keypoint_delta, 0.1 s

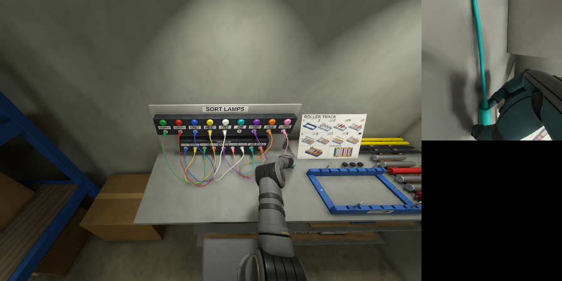R 527 729 584, 70 71 -5, 8 0 100, 17, tips 13 19 104, 13 60 105, 6 36 63. Base. Head 0 42. Camera 741, 0 66 75, 100 0 0

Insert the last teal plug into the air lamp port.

R501502500499501496499501505t500500500i500500500m500500500
